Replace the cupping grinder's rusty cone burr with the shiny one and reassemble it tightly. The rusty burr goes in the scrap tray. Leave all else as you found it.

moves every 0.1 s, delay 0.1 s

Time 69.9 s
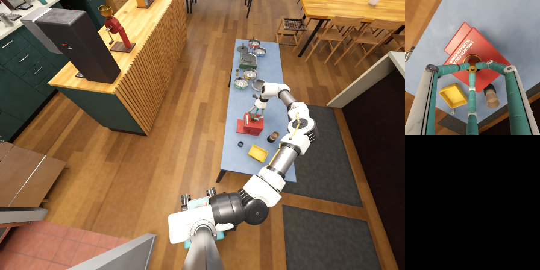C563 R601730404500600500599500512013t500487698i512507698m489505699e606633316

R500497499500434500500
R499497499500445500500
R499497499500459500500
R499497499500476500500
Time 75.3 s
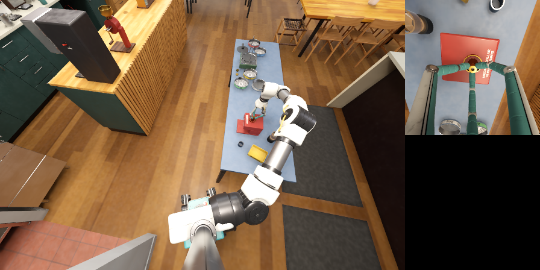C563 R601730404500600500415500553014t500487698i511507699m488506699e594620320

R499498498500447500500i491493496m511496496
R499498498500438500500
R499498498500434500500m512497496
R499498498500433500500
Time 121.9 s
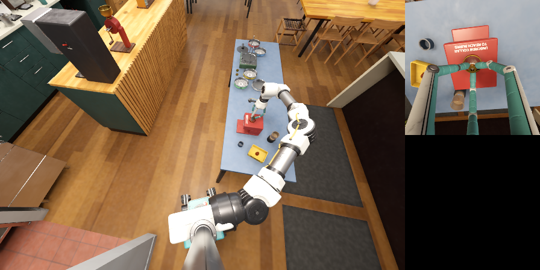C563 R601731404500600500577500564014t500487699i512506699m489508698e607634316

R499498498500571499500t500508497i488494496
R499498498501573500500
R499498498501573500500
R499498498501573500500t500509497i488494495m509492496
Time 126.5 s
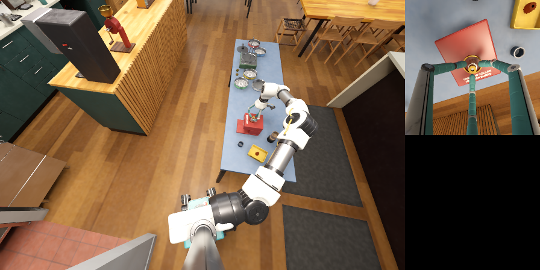C563 R601731404500600500418500443031t500478699i519511699m481510699e600626319

R499498498500429501500e510517499
R499498498500429501500
R499499498500429501500
R499498499500429500500
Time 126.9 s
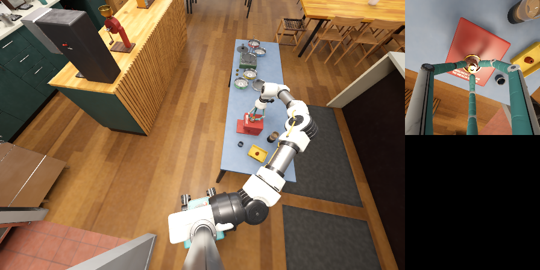C563 R601732404500600500484500401031t500478699i519511699m481510699e603629318

R499498499500429500500
R499498499500429500500
R499498498500429500500
R499498498500437500500
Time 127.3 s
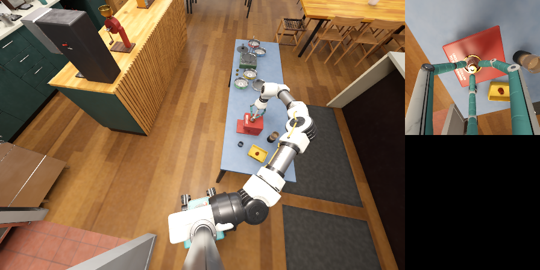C563 R601731404500600500560500420031t500478699i519511699m481510699e604632318

R498498498500450500500
R499499498500467500500
hold
hold
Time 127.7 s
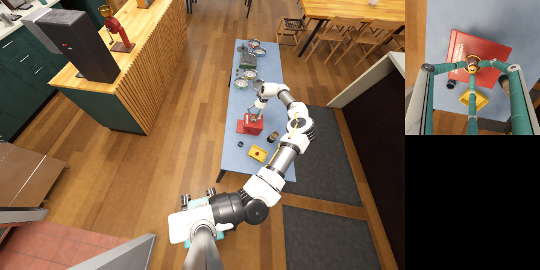C563 R601731404500600500593500462031t500478699i519511699m481510699e605633317

hold
hold
R499498498t500502500i498499500m501500500
Rt500507500i496498500m506497500
R499497498500501500500t500509500i496498500m508496500
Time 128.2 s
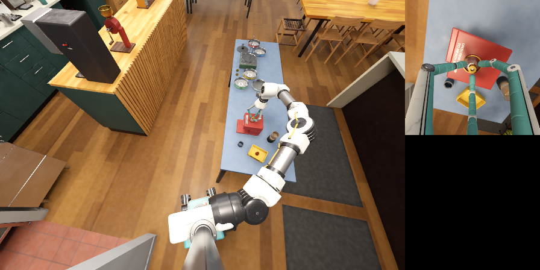C563 R601732404500600500594500465029t500479699i518510699m482510699e605633317

R499498498500502500500t500504500i496498500m503498500
R499498498500504500500t500503500i496498500m503498500
R499498498500506500500t500499500i496498500
R499498498500513500500t500508498i492495497m509495497
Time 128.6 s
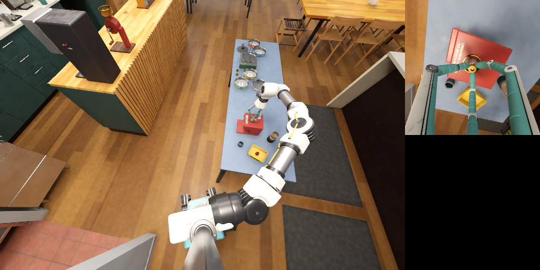C563 R601731404500600500593500463017t500485699i513508699m487507699e605633317

R499498498500523500500t500516494i482490492m518490492
R499498498501539500500t500522491i475486488m525485488e500504502
R499498498501552500500t500520492i477487489m523485489
R499498498501561500500i477486489m522484489
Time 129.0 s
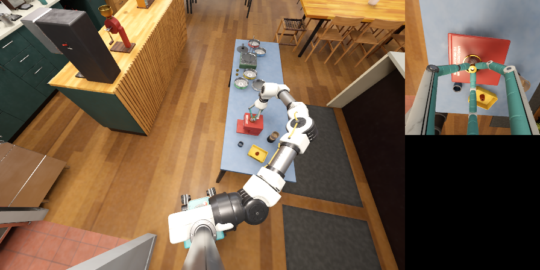C563 R601732404500600500578500437012t500488698i511507699m490508698e605632317

R499498498500565500500m522483489
R499498498500566499500
R499497499500567499500
R499497498500567499500
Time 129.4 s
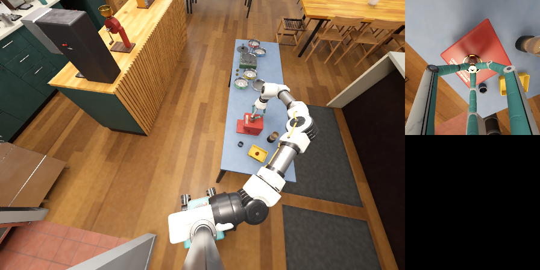C563 R601732404500600500517500401012t500488698i511507698m491507698e604631317

R499498498500567500500
R499498498500566500500
R500498498500566500500m521482489
R500498498500566499500e494500504
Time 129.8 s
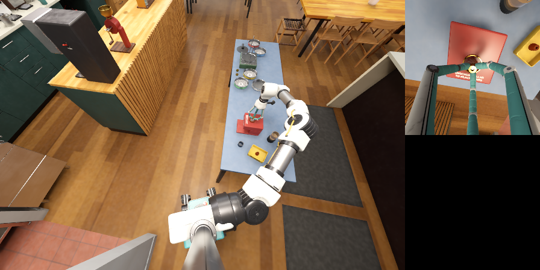C563 R601732404500600500445500416012t500488698i511507698m490507698e602628318

R499498498500567499500
R499498498500567499500
R499498498500565499500
R499498498500554500500
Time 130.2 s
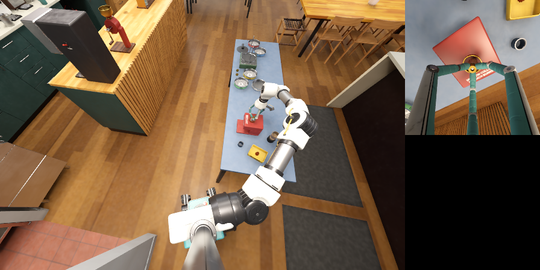C563 R601732404500600500403500477012t500488698i510507698m490507698e600626319

R499498498500540500500
R500497497501524500500
Ri478485489m521481488
hold
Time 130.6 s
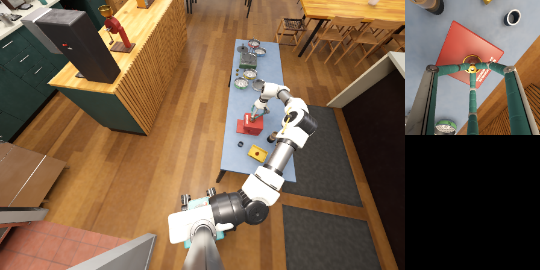C563 R601732404500600500402500520012t500488698i511507698m490507698e598624319

hold
hold
R499498498500506500500
R499498498500511500500
R499498498500516500500
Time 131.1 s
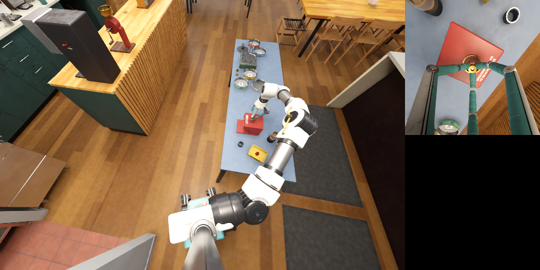C563 R601732404500600500403500523012t500488698i511506698m490507698e598623319

R499498497500518500500
R499498497500518500500
R499497497500518500500m521480488
R499497498500518499500
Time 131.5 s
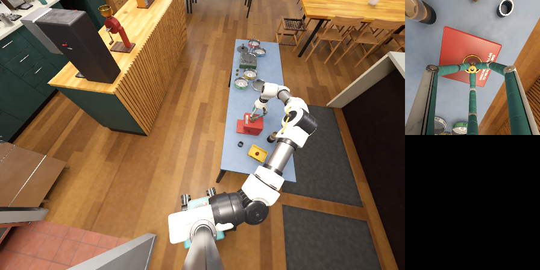C563 R601732404500600500409499541012t500487698i511506698m490507698e597623319

R499497498500519499500
R499498497500519500500
R500498497500519500500
R499497497500518500500
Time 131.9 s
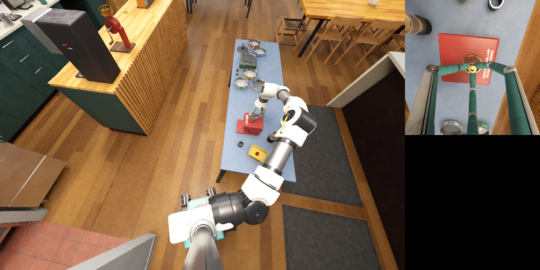C563 R601732404500600500420500560012t500487698i511506698m490507698e595622320

R499497497500518500500i477486489m520479488
R499497497500518500500
R499498497500518500500
R499498497500519500500
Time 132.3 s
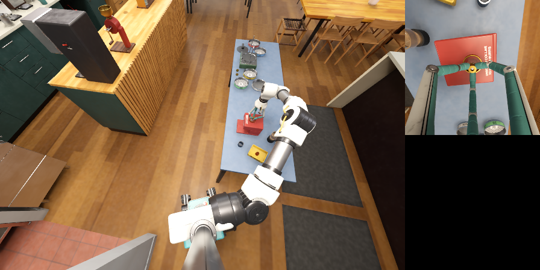C563 R601732404500600500433500575012t500487698i511506698m490507698e594621320

R499498497500519500500
R499497497500519500500i476488489m519477488
R499497497500518500500
R498497497500518500500e499506504
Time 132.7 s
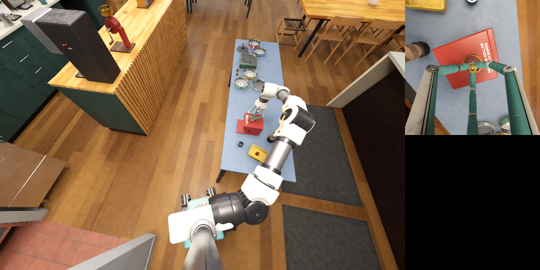C563 R601732404500600500451500587012t500488698i512505698m489504698e593620321

R498497498500519500500i473488488m521487490
R498497498500519500500
R497497498500518500500
R497497498500515500500i472490488
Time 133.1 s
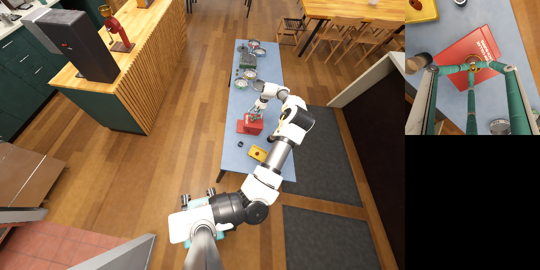C563 R601732404500600500470500595012t500489698i514504699m490503698e592620321

R497497498500511500500
R496497498500508500500i471492488
R496497498500507500500
R496497498500506500500i469494488m520485489
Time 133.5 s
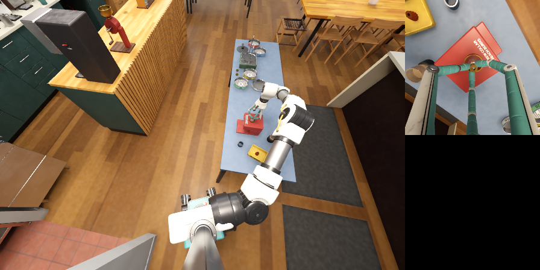C563 R601732404500600500483500599012t500489698i515503699m491504698e591619321

R496497498500506500500
Rt501516494m519497493
R497497501t501515495i471492489m519501494
Rt500512495i478491490m516501495
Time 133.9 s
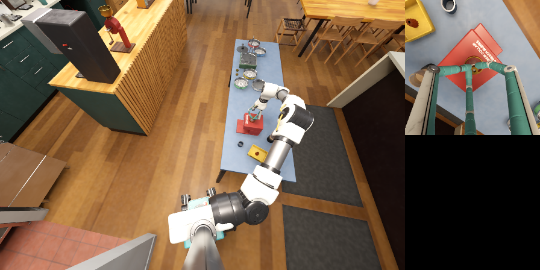C563 R601732403500600499490501599006t500492697i510506698m495493694e591619322

R501498503t500510496i481492492m514502496
Rt500508497i484494494m511504498
Rt500507497i486495494m510506498
R500499499500500500500t500506498i486495495
hold
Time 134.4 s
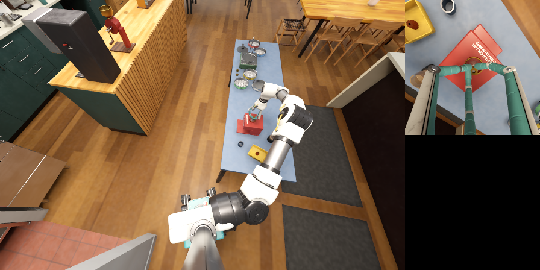C563 R601732404500600499491501600007t500492697i510506698m493492694e592619323

Rt500509497i484494494m512505498
Rm513504498
R499499499500500500500
hold
R500499499
Ri485492494
hold
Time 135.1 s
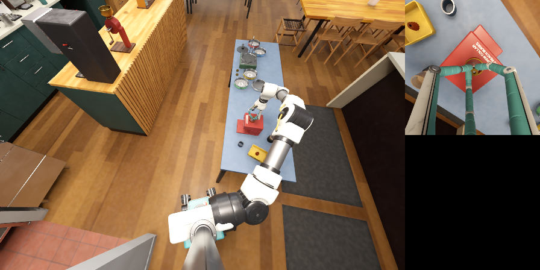C563 R601732403500600498492502600006t500494697i509508698m492494695e591619322

R501498501501499500500t500503499i492496497m506502499
R502498503502498500500t500499500i499500500m499501500
R502498504502496500500t500498500i501500500m498502500
R502498504501493500500t500498499i501501499m497503500
R501498502501487499500t500498499i500502499
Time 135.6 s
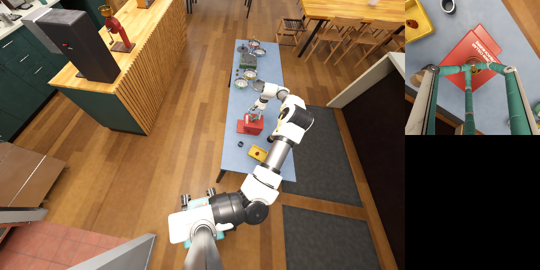C563 R601732404500600500489500599011t500491697i512507699m490493695e592619322

R500498501501478500500t500498500i500503500m497504501
R499497500501465500500t500492501i505505500m492512503
R499497500500451500500t500489502i508504501m490514504
R499498499500441500500t500490502i506502501m490515504
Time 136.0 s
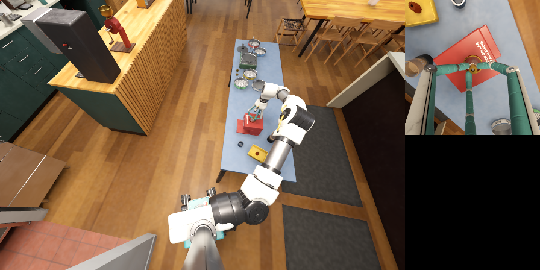C563 R601731404500600500463500593022t500483698i515511698m484501697e593620321

R499499499500436500500t500496501i502499501m498508502
R499498498500434500500t500501501m502503501
R499498498500434500500
R498498498500434500500t500501500m502499500
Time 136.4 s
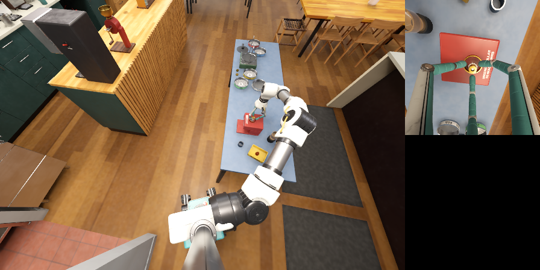C563 R601731404500600500411500546033t500478700i519511700m480512700e596622320

R499499498500434500500
R499499498500441500500
R499498498500453500500
R499498499500469500500
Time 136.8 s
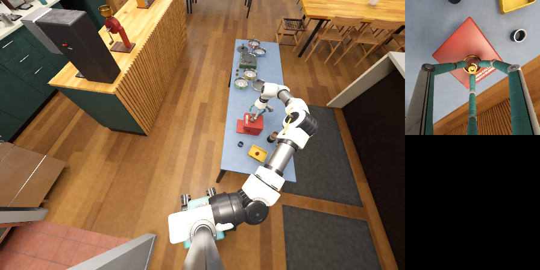C563 R601732404500600500403500477031t500478699i519511700m481511700e599625319

R499498499500483500500
hold
R499498498
hold
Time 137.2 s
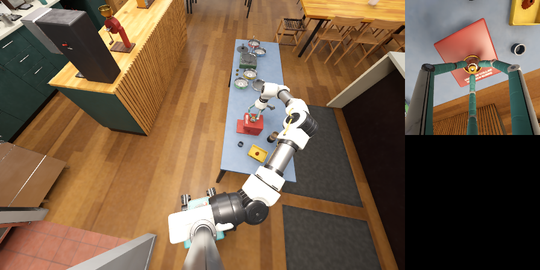C563 R601732404500600500410500457031t500478699i519511700m481511700e600626319

hold
Rt500504500i496497500m505498500
hold
Rt500504500i496497500m504497500
Rt500504500i495498500m504497500
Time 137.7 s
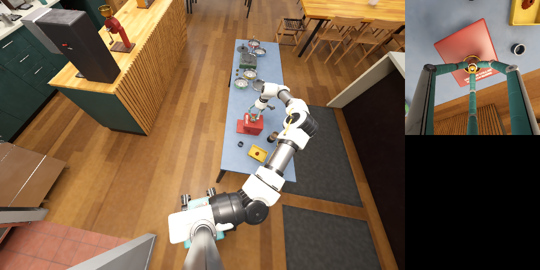C563 R601732404500600500410500457023t500482699i516509700m485509700e600626319

Rt500504500i496498500m504497500
Rt500501500i498499500m502499500
Rt500505498i493496497m509495497
Rt500511495i486492493m515491493
Rt500511496i486492494
Rt500512496i484491493m518490492
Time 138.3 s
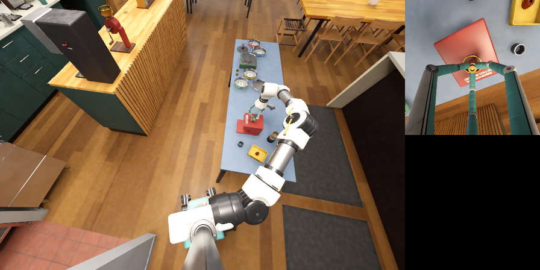C563 R601732404500600500410500457014t500486698i511506699m488506699e600626319

Ri483490493
R499497498m518491492
R499497498500501500500
hold
R499497498500503500500
R499497498500504500500
R499497498500507500500
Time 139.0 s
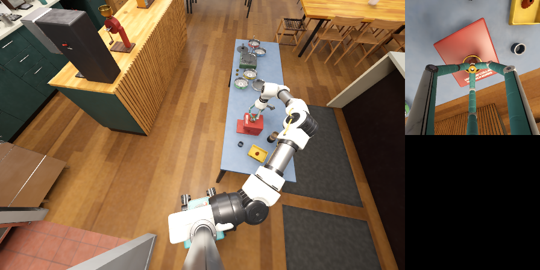C563 R601732404500600500409500458013t500487698i511506698m489506699e600626319

R499497498500510500500
R499497498500511500500
hold
hold
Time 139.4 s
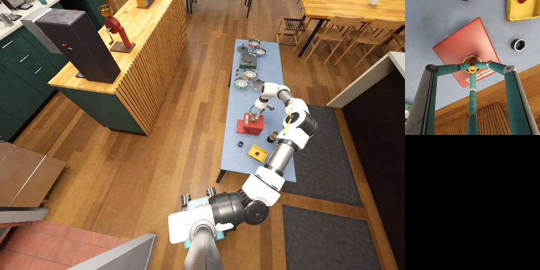C563 R601732404500600500405500467013t500487698i511505698m489507699e599625319

Ri482493493m517489493
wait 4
R498496498i481493493m517488492
hold
hold
R498496498501506500500
R498496498501512500500
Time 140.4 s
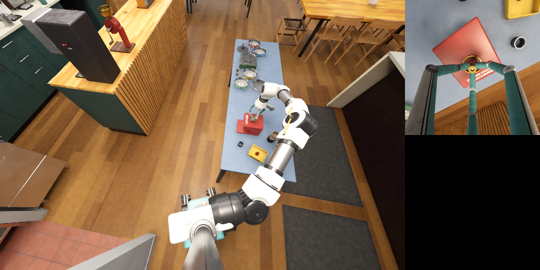C563 R601732404500600499405500470013t500487698i511505699m489507699e599625319

R498496498501517500500e501505502
R498497498500518499500t500513495i480494492m518486491
R499497498500518499500t500515494i476494490m520484490
R499497498500518500500t500517494i473493489m522482489
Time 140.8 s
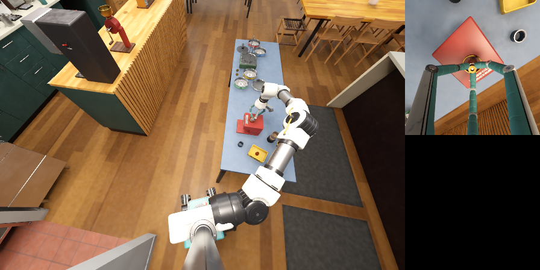C563 R601732404500600500401500485013t500487698i512504699m490508699e599625319

R499496498500519500500t500518494i472493488m522480488
R499496498500518500500i471494488
R498496498500515500500m521479488
R498497498500511500500i470496488m521477488
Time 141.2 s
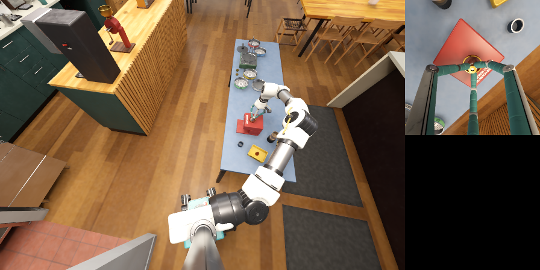C563 R601732404500600500400500506012t500488698i512503698m491509699e598624319

R499498498500498500500t500516494i469497488m520476488
hold
Ri469498488m519475487
hold
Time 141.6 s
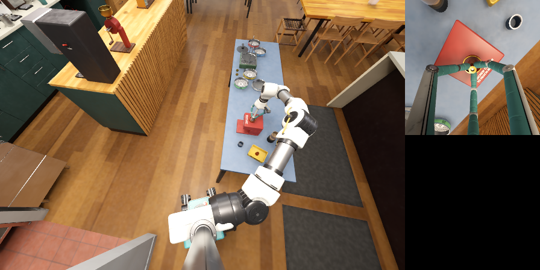C563 R601732404500600500400500509012t500488698i512503698m491509699e598624319

Ri468499488m519474487
Rt500512496i478498492m516485492
R499497498501500500500t500503499i493500498m504495498
Rt500499500i501500500m499500500
R499497498501499500500t500499500i501501500m499500500
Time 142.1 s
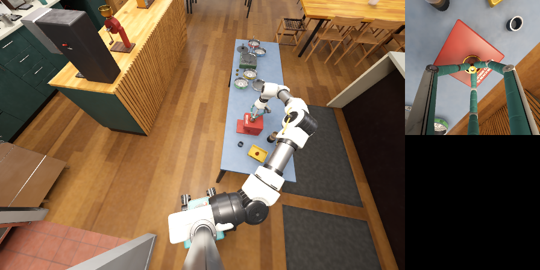C563 R601732404500600500400500508013t500488698i512503698m491510699e598624319

R499496498500498499500t500498500i501501500m498500500
R499491498500495499500t500498500i501502500m498500500
R498483497500492500500t500493500i506505500m493503500
R497471494500486500500t500487501i510509500m488505500
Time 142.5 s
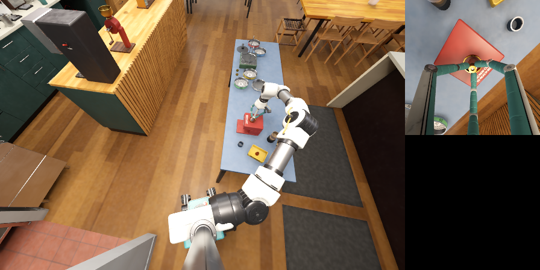C563 R601731404500600500400500505018t500485698i515504699m488510699e598624319

R494465488500481500500t500483501i514511500m484506500
R488472478500478500500t500485501i513510500m486506500
R482487468500477500500
R477506458500477500500m496502500
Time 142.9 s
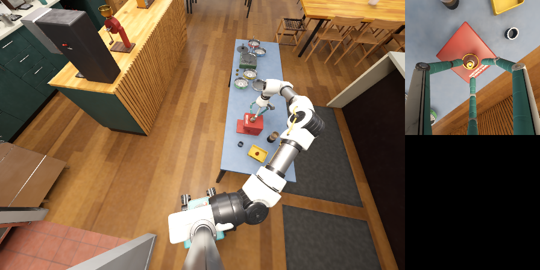C563 R600722401500600501401500487053t500467699i529516699m472517699e600618315

R474518451500476500500
R472525447499476500500
R471527446499476500500
R472528448499477500500
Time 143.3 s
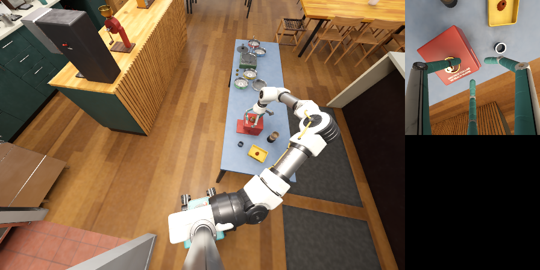C563 R592726387500600501408501461061t500463699i533518699m468519699e606613307

R473530451500477500500
R476533457500476500500e514512493
R480536463500476500500e512517499
R484540472499476501500e509521505
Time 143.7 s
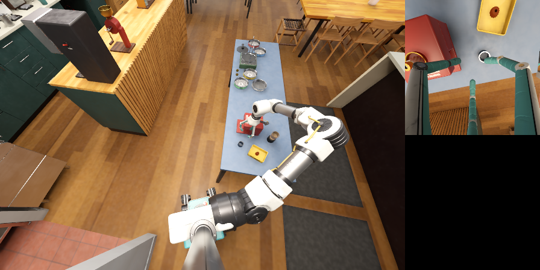C563 R584736372501600501421501438061t500463699i533518699m468519699e610612302

R488543479499477501500e506524510
R493542486500479500500
R496538491500482500500
R498529496500486500500
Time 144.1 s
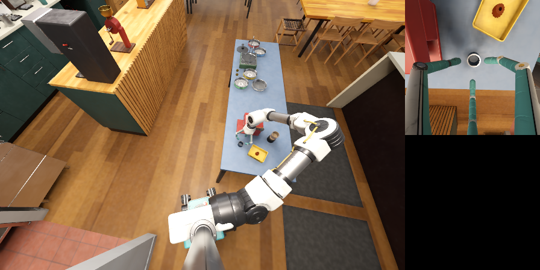C563 R579750364500600500440500420061t500463699i533518699m468519699e612618304

R499521498500490500500
R499511499
hold
R499500498
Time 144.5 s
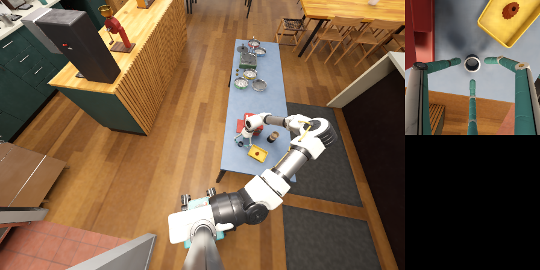C563 R579759363500600500452500412061t500463699i533518699m468519699e611623308

hold
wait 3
R499499499
R499500500
hold
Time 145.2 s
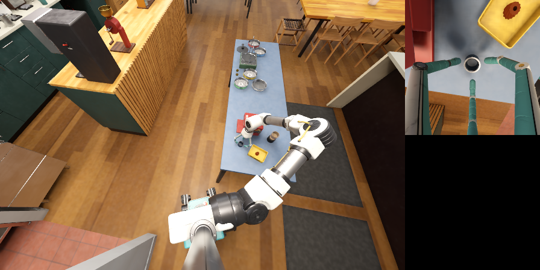C563 R579759363500600500452500412061t500463699i533518699m468519699e611623308

hold
hold
R499500499500499500500
R500512499500493500500
R500524498500487500500
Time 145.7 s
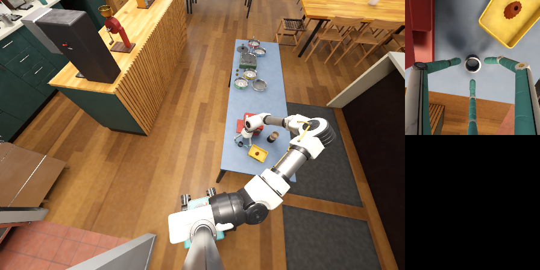C563 R579760363500600500452500412061t500463699i533518699m468519699e611623308

R500524498500488500500
R499515499
hold
R499499499501499500500
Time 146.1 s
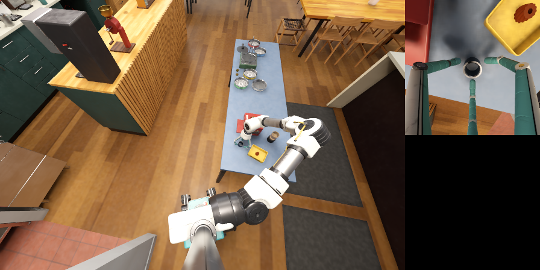C563 R579767363500600500463500407061t500463699i533518699m468519699e610628311

R499498499
hold
Rt500505500i496498500m504497500
Rt500511500i491495500m509494500
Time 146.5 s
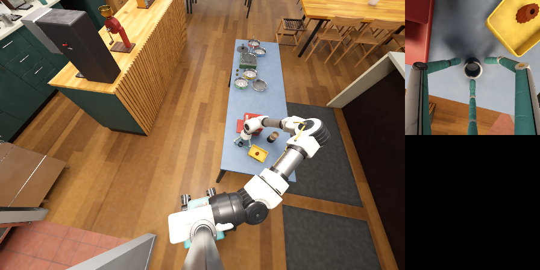C563 R579767363500600500464500407061t500463699i533518699m468519699e611628311

Rt500511500i490495500m510494500
Rt500503500i496498500m504498500
Rt500506498i492495498m509495498
Rt500512496i486492496m515491495
